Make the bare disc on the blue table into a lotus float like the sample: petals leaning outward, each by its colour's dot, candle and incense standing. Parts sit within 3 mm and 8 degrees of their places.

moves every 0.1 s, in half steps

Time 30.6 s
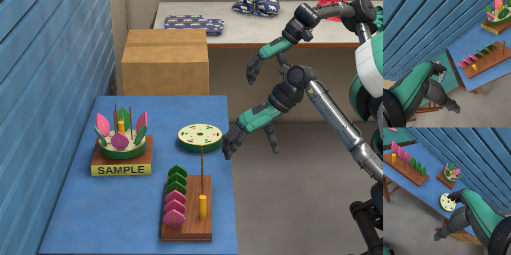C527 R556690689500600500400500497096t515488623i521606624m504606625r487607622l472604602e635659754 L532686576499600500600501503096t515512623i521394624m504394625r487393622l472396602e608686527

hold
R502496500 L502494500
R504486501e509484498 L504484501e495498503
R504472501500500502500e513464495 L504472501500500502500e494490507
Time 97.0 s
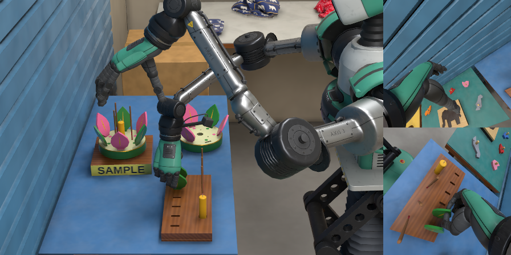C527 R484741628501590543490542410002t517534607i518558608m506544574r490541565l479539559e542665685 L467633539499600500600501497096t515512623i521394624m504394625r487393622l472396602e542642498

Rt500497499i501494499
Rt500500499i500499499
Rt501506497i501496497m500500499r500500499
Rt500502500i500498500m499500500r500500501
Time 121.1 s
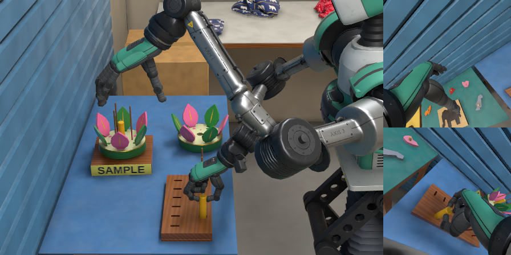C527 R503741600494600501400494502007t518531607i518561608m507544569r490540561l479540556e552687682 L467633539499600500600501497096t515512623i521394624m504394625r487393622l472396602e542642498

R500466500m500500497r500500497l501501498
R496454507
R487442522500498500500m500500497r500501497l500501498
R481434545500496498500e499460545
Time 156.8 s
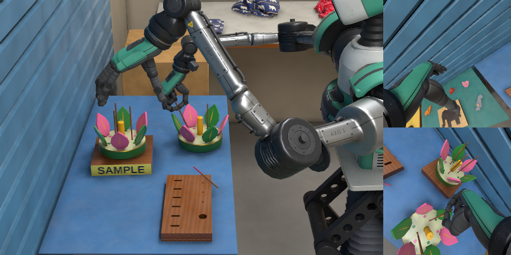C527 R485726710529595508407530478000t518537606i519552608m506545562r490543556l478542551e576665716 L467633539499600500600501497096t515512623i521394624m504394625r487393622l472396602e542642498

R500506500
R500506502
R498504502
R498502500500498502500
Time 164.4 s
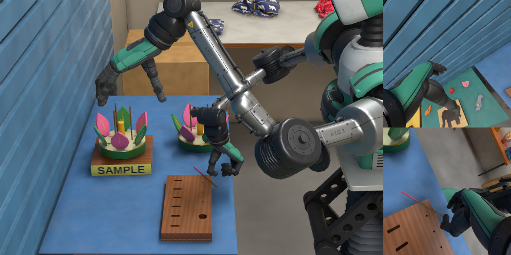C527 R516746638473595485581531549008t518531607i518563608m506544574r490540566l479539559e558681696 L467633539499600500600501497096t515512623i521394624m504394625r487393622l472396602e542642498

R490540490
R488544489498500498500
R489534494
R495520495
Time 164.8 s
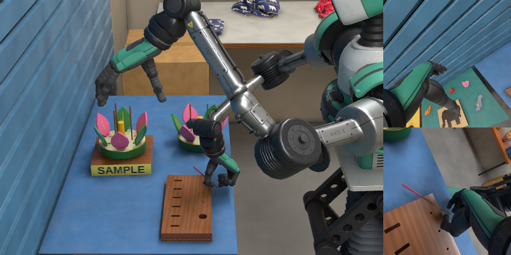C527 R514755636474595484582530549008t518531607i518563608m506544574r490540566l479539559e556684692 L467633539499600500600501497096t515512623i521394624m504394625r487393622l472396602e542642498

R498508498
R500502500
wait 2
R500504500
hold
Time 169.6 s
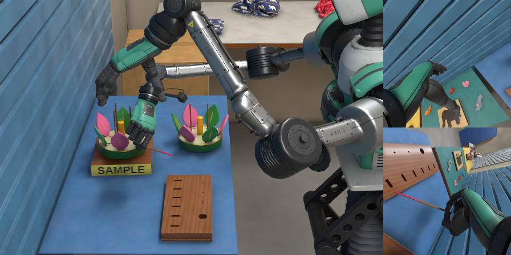C527 R452722640449586495515502401000t518537605i520552608m507545563r490543556l478542551e550677689 L467633539499600500600501497096t515512623i521394624m504394625r487393622l472396602e542642498

R451582500493536513500
R479584502498518508500
R494566501
R502536500
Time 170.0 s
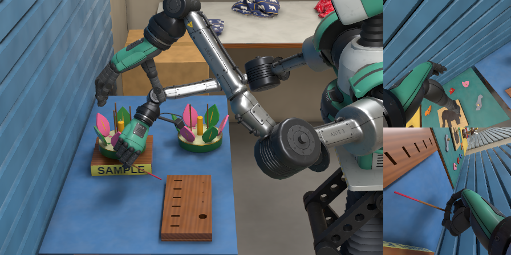C527 R445737640444583501498500400000t518537605i520552608m507545563r490543556l478542551e550683683 L467633539499600500600501497096t515512623i521394624m504394625r487393622l472396602e542642498

R504514499t501503499i500496498
R516500499t500502500i499498499m500500501r500499501l501500501e510498518
R531494498501498496500m500500502r500499502l501499502e516496530
R537480499499498484500m500499503r500499503
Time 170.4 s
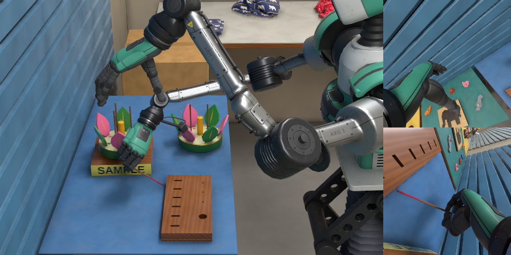C527 R449739640445583501498500400000t517537606i519552608m507545564r490542557l478541552e552684686 L467633539499600500600501497096t515512623i521394624m504394625r487393622l472396602e542642498

R539470500500500471500l500499502
R539462500501500465500t501503498i501497498
R543466501499500465500t501504498i501496498
R546472497499500465500m500501499r500500499l500501499
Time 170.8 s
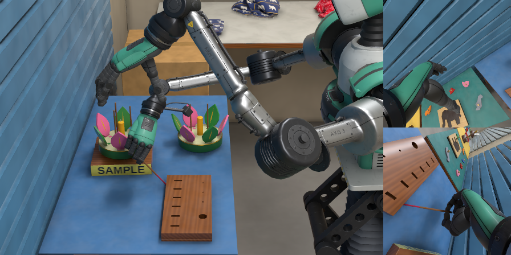C527 R458732640464593501498500400000t518538606i520551607m507544566r490542559l478540554e551680689 L467633539499600500600501497096t515512623i521394624m504394625r487393622l472396602e542642498

R547478499499500465500t501504499i501496498m500501498r500501498
R549482500499500465500t500504499i500496498l501501498
R551486500501498465500t500504498m500500498r500501498l500501498
R537492499501498476500t500505498m500500498
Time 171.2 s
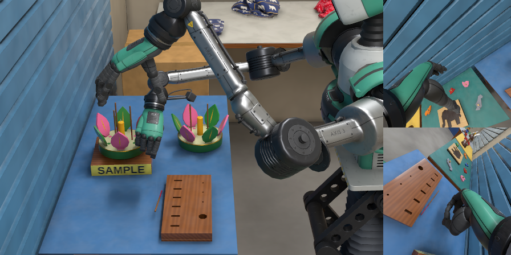C527 R469729640488599501498500400000t518539606i519550607m507545564r490543557l478541552e550677690 L467633539499600500600501497096t515512623i521394624m504394625r487393622l472396602e542642498

R515496499500500490500i501496498r500500498
hold
Rt501503499i501497499m500501499r499501499l500500499
R500500500t500501499i500499499m500500501r500500501l501499501
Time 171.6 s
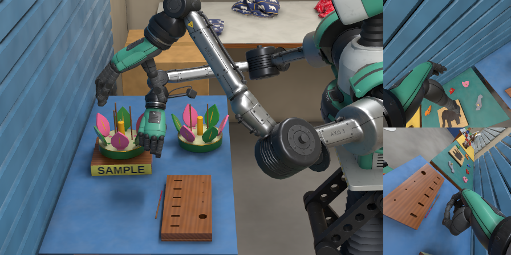C527 R471728639492600501498500400000t518539606i520550607m507545562r490543556l478542551e550677690 L467633539499600500600501497096t515512623i521394624m504394625r487393622l472396602e542642498

Ri500498500m500500502r500499502
Rt500502499i500502502l501499502
Ri500503502
Ri500504502
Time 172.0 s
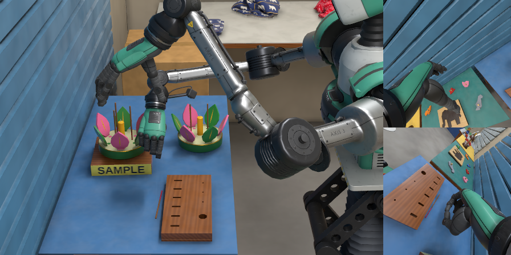C527 R471729639492600501498500400000t517540606i520553609m507545564r490542558l479541553e550677690 L467633539499600500600501497096t515512623i521394624m504394625r487393622l472396602e542642498

Ri500504502
Ri500504502
Ri500504502
Ri500504502
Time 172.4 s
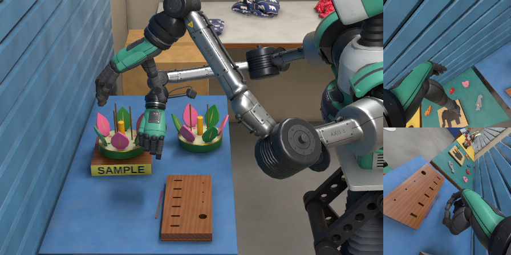C527 R471729639492600501498500400000t518541605i520557612m507545564r490542558l478541553e550677690 L467633539499600500600501497096t515512623i521394624m504394625r487393622l472396602e542642498

Ri500504502
Ri501504502
Ri501504502
Ri501504502
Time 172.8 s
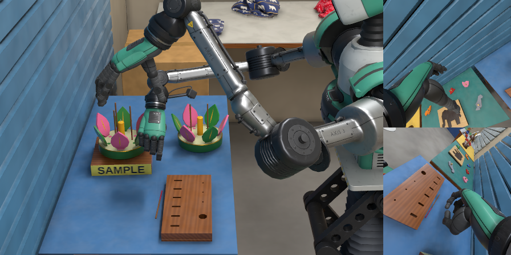C527 R471729639492600501498500400000t518541605i521562614m507545564r490542558l478541553e550677690 L467633539499600500600501497096t515512623i521394624m504394625r487393622l472396602e542642498

Ri500504501
R502500498500502500500i500510503
R508502489502508500500i500510503
R517504479504518499500i500510502
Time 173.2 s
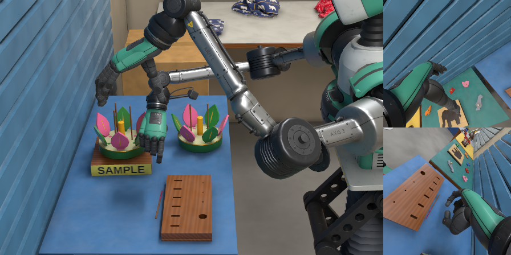C527 R472729638492600502494501400003t518541605i521573618m507545564r490542558l478541553e551677691 L467633539499600500600501497096t515512623i521394624m504394625r487393622l472396602e542642498

R523506470505534497500i500511502
R526508462507548495500i500509501
R530508455507562493500i500507501
R532506453509572494500i500505501
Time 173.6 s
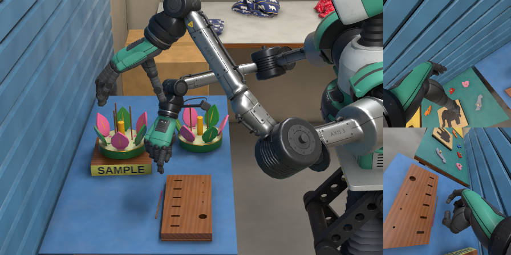C527 R478731630498600510457508410008t518541605i521583619m507545564r490542558l478541553e555679695 L467633539499600500600501497096t515512623i521394624m504394625r487393622l472396602e542642498

R532504453508578491500
R528506455506582489500i500503501
R526508454505582487500i500502501
R525508456505582485500i500502501
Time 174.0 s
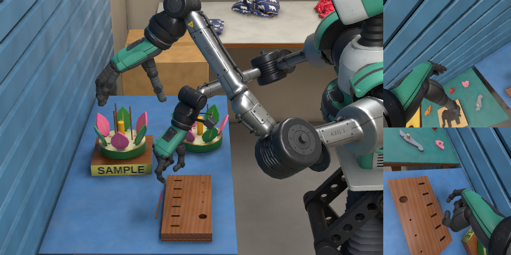C527 R484732621513599511416517449010t518541605i521587621m507545564r490542558l478541553e555682692 L467633539499600500600501497096t515512623i521394624m504394625r487393622l472396602e542642498

R525512456503580486500i500502501
R525516458501578486500i500503501
R524522462498566487500
R519526469498554489500i500503501
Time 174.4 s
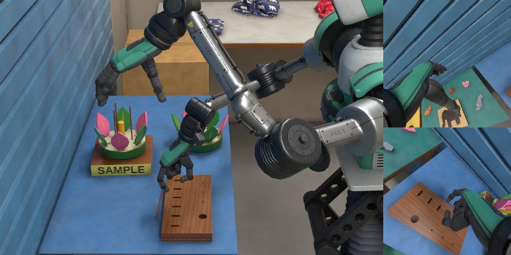C527 R490736612525597501403525497012t518541605i521590622m507545564r490542558l478541553e552687682 L467633539499600500600501497096t515512623i521394624m504394625r487393622l472396602e542642498

R512528482499534494500i500503501e495512473
R506524493501518496500
R502516498i500503500
R502510500i500503500
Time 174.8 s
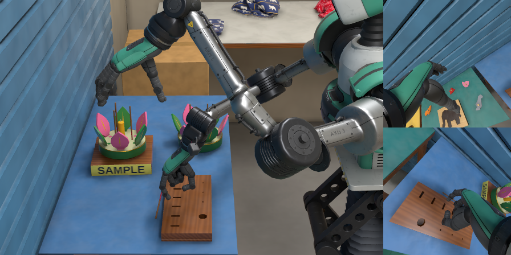C527 R491740610527596498404527509014t518541605i521594622m507545564r490542558l478541553e552690678 L467633539499600500600501497096t515512623i521394624m504394625r487393622l472396602e542642498

R500502500500500500500i500503500
Ri500503500
hold
Ri500502500
hold
Ri500502500
hold
R500504502
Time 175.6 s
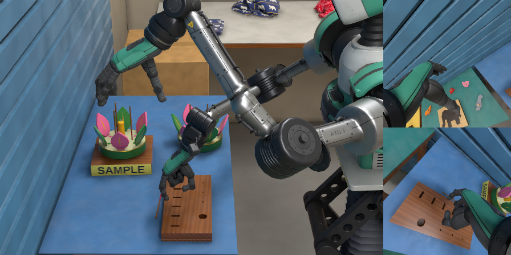C527 R491740610527596498404528509016t518541605i521599623m507545564r490542558l478541553e552690678 L467633539499600500600501497096t515512623i521394624m504394625r487393622l472396602e542642498

R500506502i500502500
R500508502
R500508502
R500510502i501502500
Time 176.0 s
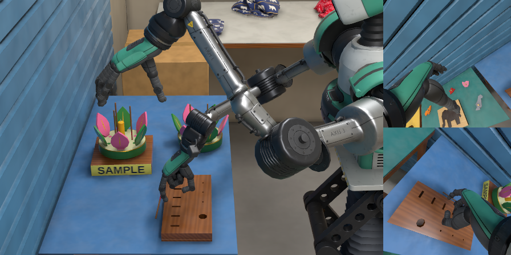C527 R491742610527596498404528509017t518541605i521601623m507545564r490542558l478541553e553690678 L467633539499600500600501497096t515512623i521394624m504394625r487393622l472396602e542642498

R502508502
R502506502
R500504502i500502500
R500504502
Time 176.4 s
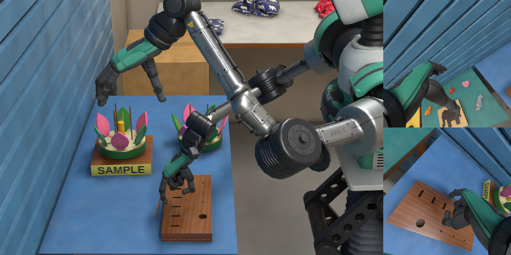C527 R491744611527596498404528509018t518541605i522603623m507545564r490542558l478541553e553691678 L467633539499600500600501497096t515512623i521394624m504394625r487393622l472396602e542642498

hold
Ri500502500
hold
Ri500502500
Ri500502500
R498500500i500503499
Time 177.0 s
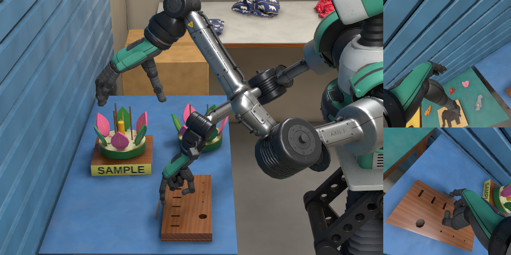C527 R491744611527596498404528509020t518541605i522607622m507545564r490542558l479541553e553691679 L467633539499600500600501497096t515512623i521394624m504394625r487393622l472396602e542642498

R490508500500502502500i500503499
R484516501i500503499
R487526502
R494530501
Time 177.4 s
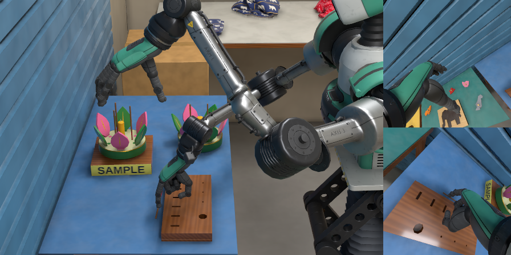C527 R488748611527596497404527510022t517541605i522610621m507545564r490542558l479541553e553691677 L467633539499600500600501497096t515512623i521394624m504394625r487393622l472396602e542642498

R498528500i500501500
R500520502i500501500
R500512500i500502500
R500506500i500502499
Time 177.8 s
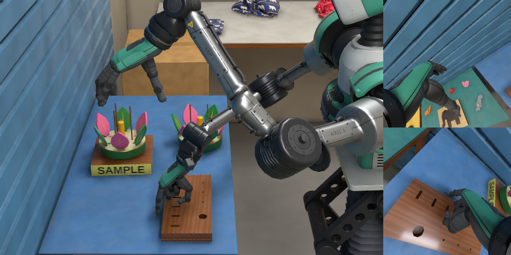C527 R488752611527596497404527510023t518541605i522613621m507545564r490542558l479541553e554692676 L467633539499600500600501497096t515512623i521394624m504394625r487393622l472396602e542642498

Ri500504498
Ri500504498
R502500500i500502499
Ri500501500
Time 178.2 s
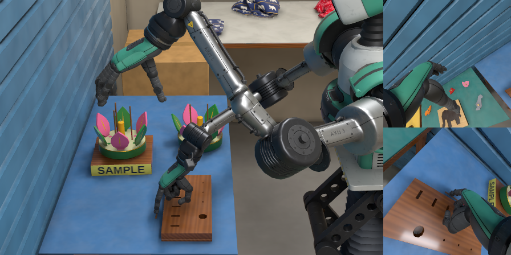C527 R488752611527596497404527510024t518541605i522616619m507545564r490542558l479541553e554693676 L467633539499600500600501497096t515512623i521394624m504394625r487393622l472396602e542642498

Ri500501500
hold
hold
R506498501
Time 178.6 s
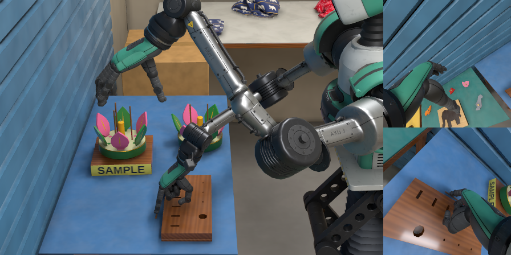C527 R488752611527596497404527510025t518541605i522617619m507545564r490542558l479541553e554693676 L467633539499600500600501497096t515512623i521394624m504394625r487393622l472396602e542642498

R510498500498498500500
R514500501
R512500500
R508504500
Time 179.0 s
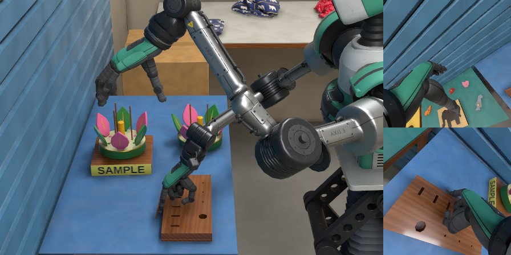C527 R490752611527596497404527509025t518541605i522617619m507545564r490542558l479541553e555693678 L467633539499600500600501497096t515512623i521394624m504394625r487393622l472396602e542642498

R504506499
R502508498i501502498
R502508498i501504498
R500506500i501505497
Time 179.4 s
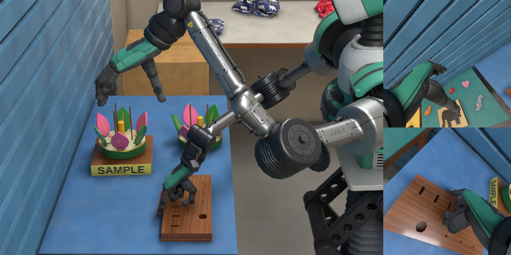C527 R491754611527596497404527509026t518541605i523620618m507545564r490542558l479541553e555694677 L467633539499600500600501497096t515512623i521394624m504394625r487393622l472396602e542642498

R496502499i501505497
R492498500i501503498
R490498500i501500500
R490500500i499496502
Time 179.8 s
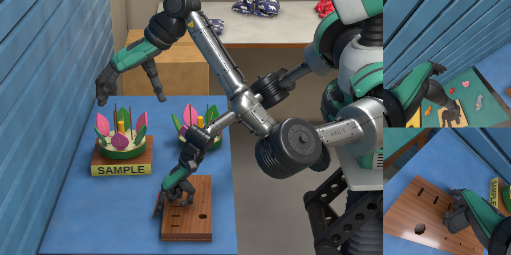C527 R489754611527596497404527509027t518541605i524620617m507545564r490542558l479541553e555693677 L467633539499600500600501497096t515512623i521394624m504394625r487393622l472396602e542642498

R490498500
Ri499498501
Ri499504497
Ri499505497
hold
